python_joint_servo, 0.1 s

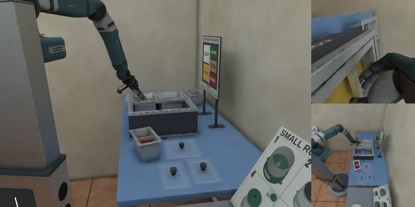R joints 26 83 76 -27 -55, 639 -298 919, 11 -60 -79, 96 27 -7, 27, tips 15 26 124, 24 68 126, 7 68 125. Torso joints 935. Base. Camera -743 -553 1326, 95 12 -30, 12 -99 -4
arm.servo_j([0.447, 1.453, 1.334, -0.476, -0.966])
arm.gripper.move(0.027)
arm.move_thumb(0.015, 0.026, 0.124)
arm.move_index(0.024, 0.068, 0.126)
arm.move_middle(0.007, 0.068, 0.125)
torso.move(0.935)
base.move(0.000, 0.000, 0.000)

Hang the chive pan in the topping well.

arm.servo_j([0.447, 1.366, 1.415, -0.468, -0.966])
arm.gripper.move(0.030)
arm.move_thumb(0.015, 0.024, 0.124)
arm.move_index(0.024, 0.069, 0.126)
arm.move_middle(0.007, 0.069, 0.125)
